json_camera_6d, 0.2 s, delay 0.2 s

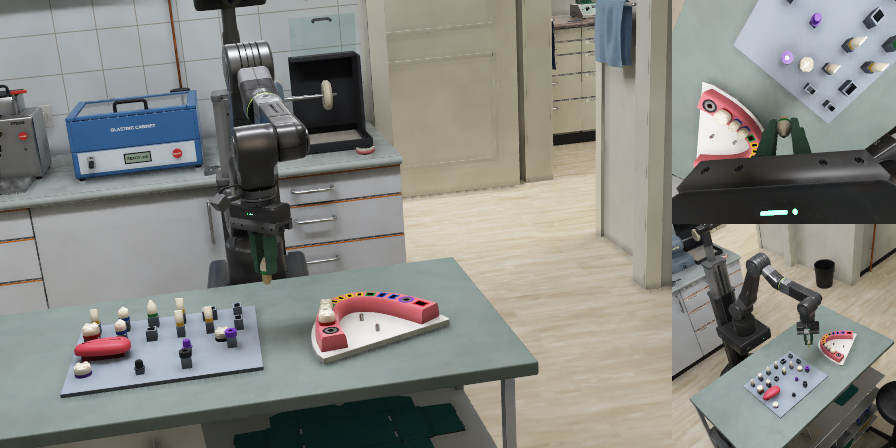R -128 77 1645, 8 95 30, -79 -12 60, 18. Base. Camera 1567, -8 -95 -30
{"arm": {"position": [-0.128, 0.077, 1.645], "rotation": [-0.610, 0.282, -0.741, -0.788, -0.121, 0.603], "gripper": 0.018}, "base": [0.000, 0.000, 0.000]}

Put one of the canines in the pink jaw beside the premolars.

{"arm": {"position": [-0.042, 0.074, 1.647], "rotation": [-0.369, 0.311, -0.876, -0.926, -0.037, 0.377], "gripper": 0.000}, "base": [0.000, 0.000, 0.000]}
